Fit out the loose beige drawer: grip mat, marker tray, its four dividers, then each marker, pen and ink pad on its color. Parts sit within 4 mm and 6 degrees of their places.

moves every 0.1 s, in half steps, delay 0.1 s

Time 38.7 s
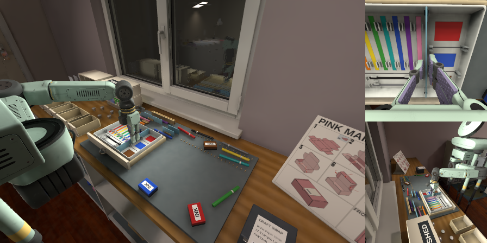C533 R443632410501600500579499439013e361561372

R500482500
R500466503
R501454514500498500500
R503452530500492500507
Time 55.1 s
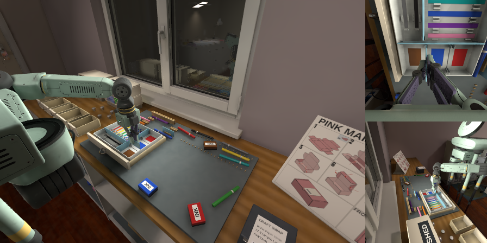C533 R447625396501600500561500579002e361554368

R502520499
R502520499
R502512499
hold
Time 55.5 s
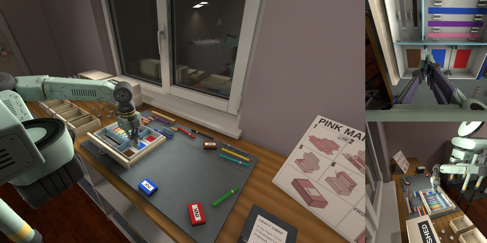C533 R447629396501600500561500579002e362555369

hold
R500506500
R501510502
R501514502
R501512502
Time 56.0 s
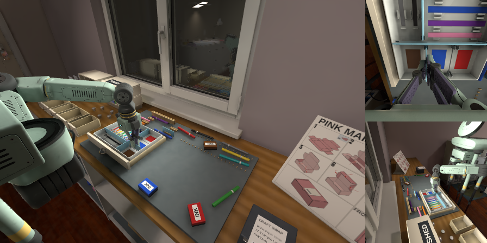C533 R448630396501600500561500579002e362556370

R500508500
hold
hold
hold
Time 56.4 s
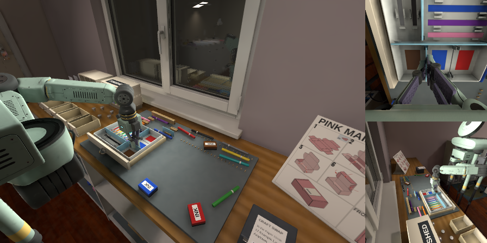C533 R448631396500600500561500579002e362556370

R500502500500500500510
R500500500500500500507
hold
R500500500499498498500
R500498500
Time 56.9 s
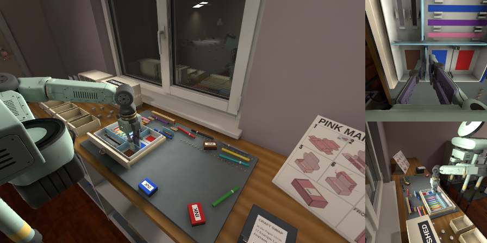C533 R448631396500600500561500579013e362556370

R500484500
R501468502
R510460510
R523462523500500500507
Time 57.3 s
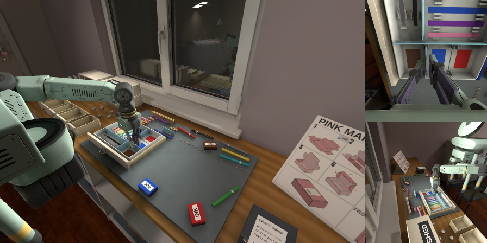C533 R448628396501600500560500580013e362554369

R544470544
R561480559
R573492568498502501500e574506567
R574498569e576510563
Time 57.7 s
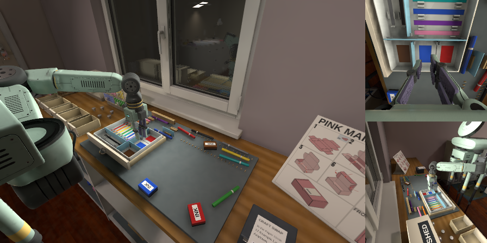C533 R458621406501600499560500580020e374552380

R574504569e576512555
R572506571e576512550
R572508571e577512544
R569508566e575514538
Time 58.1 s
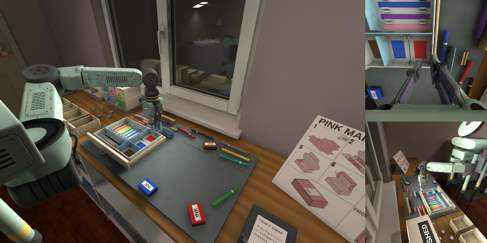C533 R473622421500600498561501579020e391555391

R557506554e563514529
R541504539e546512520
R520502523
hold
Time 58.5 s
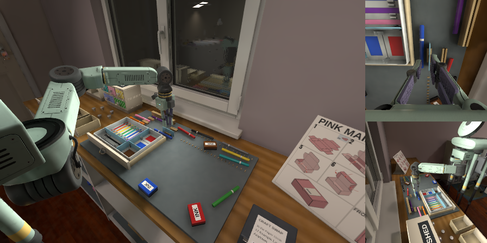C533 R483623430500600499561501579020e400557395

hold
hold
R499522498503500500500
R499544498
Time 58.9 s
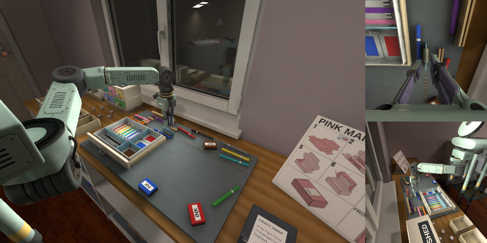C533 R484623431500600499561501579020e401557396

R500554500
R500546500502500499500
R500528500
R499514498
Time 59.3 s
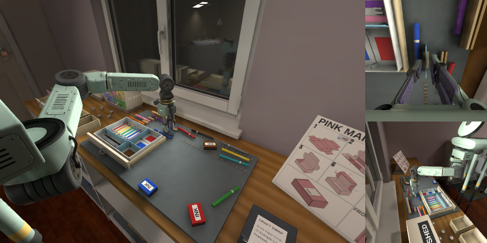C533 R484633431500600501561499579020e401561396

R500506500
hold
hold
R500498500500500500480
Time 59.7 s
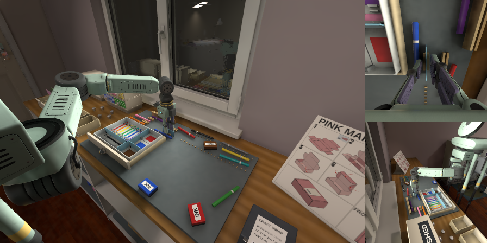C533 R484634431500600501561499579020e400562397

hold
R500500500
hold
hold
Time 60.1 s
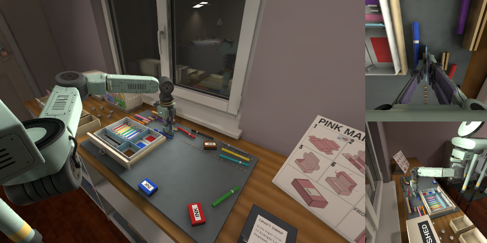C533 R484634431500600501561499579002e400562397

hold
hold
hold
hold
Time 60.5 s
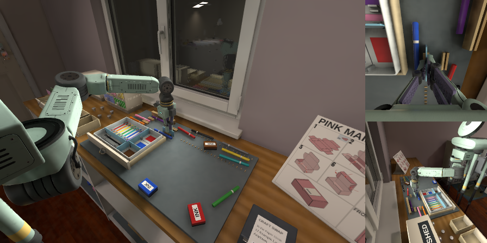C533 R484634431500600501561499579002e400562397

hold
hold
hold
R500482500
R499464498
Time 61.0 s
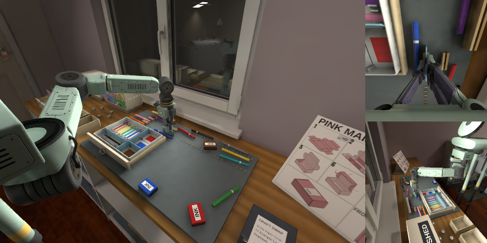C533 R484634431500600501561499579002e400561396

R488450491
R473448478
R450450458
R428458439
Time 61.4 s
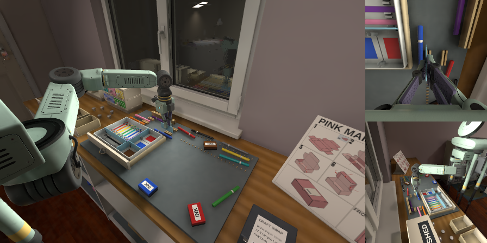C533 R480624428501600501561499579002e394555392

R415474429
R412488429e412490444
R429502441
R449510456
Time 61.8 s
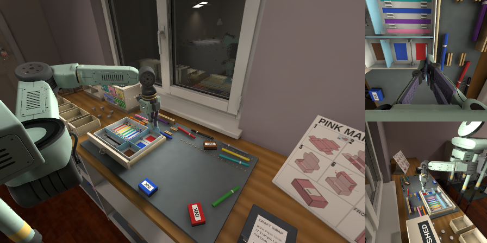C533 R465619416501600502561498579002e380551383

R470510475
hold
R500502500
hold
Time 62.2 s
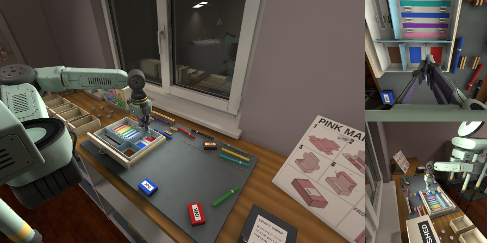C533 R458620410500600501561499579002e373552379

hold
hold
R500512500
R498522501498500501500
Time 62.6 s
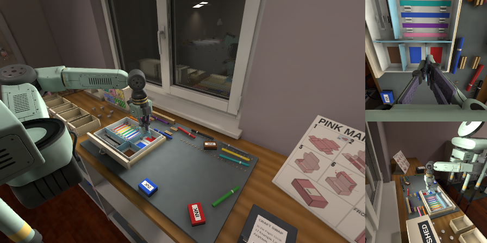C533 R458620410500600501561499579002e373552379

R498524501
R500520500
R502516499
R500516500
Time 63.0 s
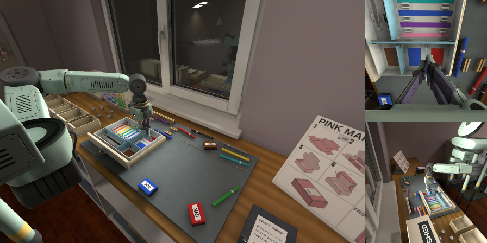C533 R458625410500600500561500579002e373554380

R502520499
R503520498
hold
R500504500
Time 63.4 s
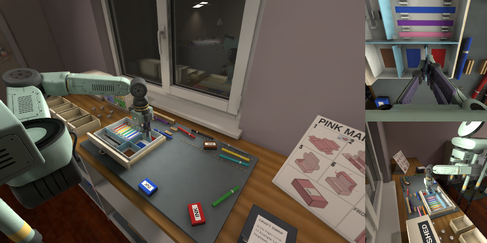C533 R458629410500600500561500579002e373555381

hold
hold
R500506500
R500512500
R500514500
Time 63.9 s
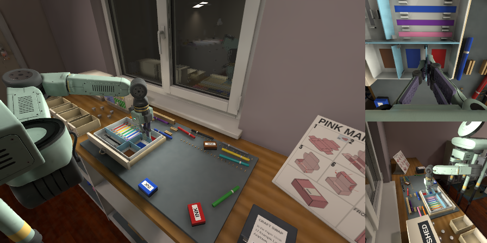C533 R458630410500600500561500579002e373556381

R500514500
hold
hold
R500504500
R500502500500500500510
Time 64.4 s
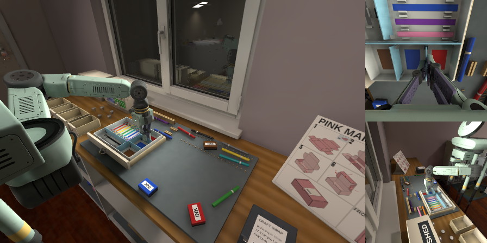C533 R458631410500600500561500579002e374556381

R500500500500500500507
hold
hold
R500496500
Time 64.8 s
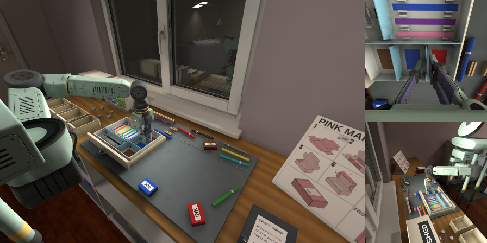C533 R458631410500600500561500579013e373556381

R500484500
R498468501500502500500
R494456515500504500500
R490456530500510500510
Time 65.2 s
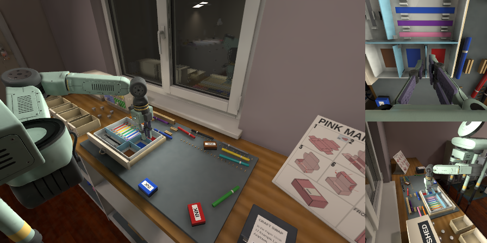C533 R458627410500600500562500579013e373555380

R487468545500540500500
R483480553500570500500
R483492556500586500500e500536513
R483498556500590500500
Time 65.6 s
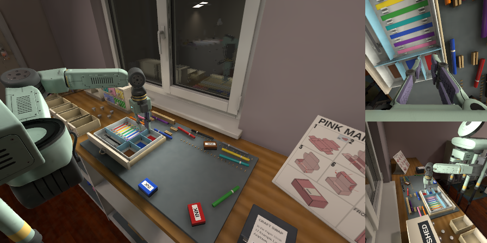C533 R454620421500600500589500545023e373557381

R484502555500588500500
R483502556501588502500
R484504558501590502500
R484506558503590500500
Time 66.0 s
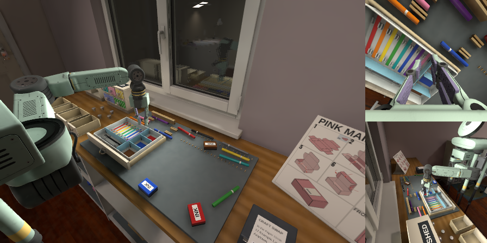C533 R451621431500600500600500491023e374562383

R481508557502592499500
R481508557500590500500
R483508556501590502500
R484508555503590500500
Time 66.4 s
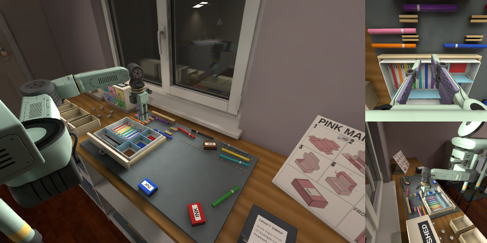C533 R448622444500600499574499433023e377566386

R483508556502590499500
R483510556500590500500
R483510556501590502500
R483510556503590500500
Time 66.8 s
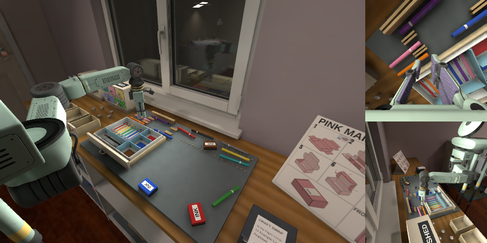C533 R444624457500600499510499401023e383570390

R483508556502590499500
R483508556502588499500
R486506551503574500500
R489506541501556502500
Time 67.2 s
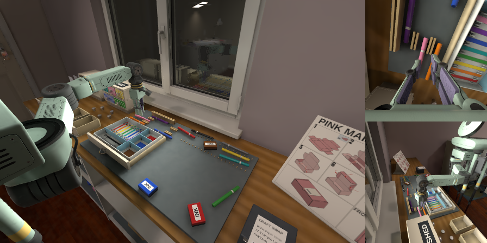C533 R440626467501600499456500410023e388572393

R493502523501532502500
hold
hold
R500500500
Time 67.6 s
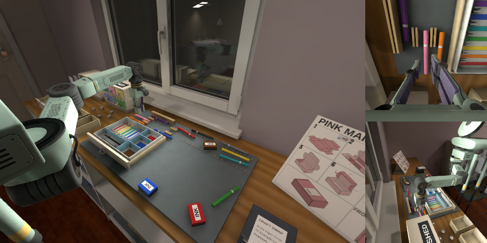C533 R439626471500600500439500420023e392572395

R500504500
R500524500
R500542500
R500550500
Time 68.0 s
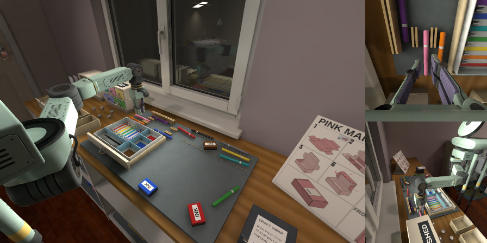C533 R439629471500600500440500420023e391573395

R500544500502500499500
R500530500
R500514500
R500504500
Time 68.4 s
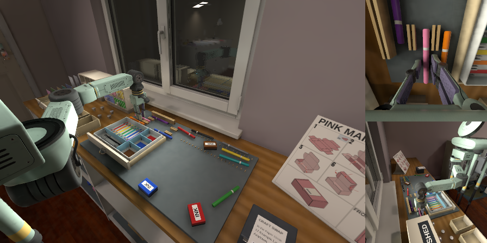C533 R439637471500600501440501420023e390577395

R500502500
R500500500500500500487
hold
hold
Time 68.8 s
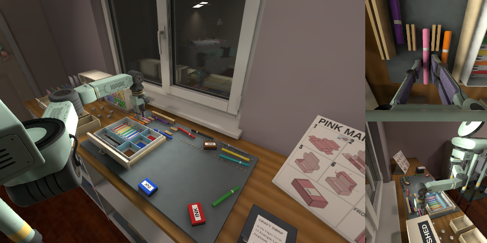C533 R439638471500600501440501420021e390578395

R500500500
hold
R500500500500500500496
R500500500500500500496
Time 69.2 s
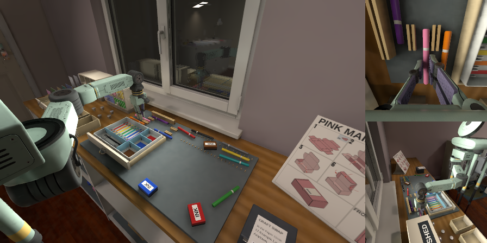C533 R439638471500600501440501420013e390578395

hold
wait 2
R500488500
R500474497
R499458493
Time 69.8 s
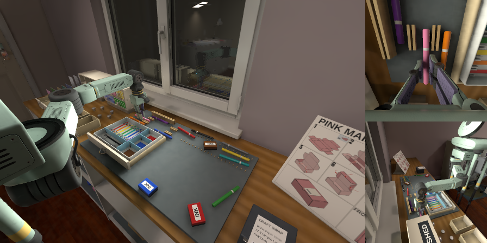C533 R439636471500600501440501420012e390577395

R499448486498496501500
R497448470492482503500
R499456456488464507500
R497464447483450508500
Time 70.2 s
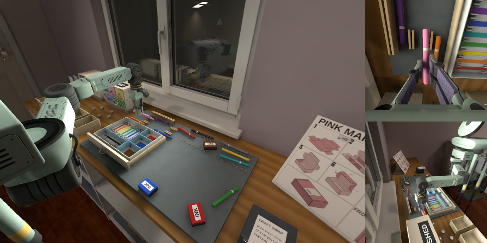C533 R439626467499600498447498415012e389572394

R497474444481444507500
R498484441479442506500
R498490438480442503500e481482489
R498494438478442502500e475482484
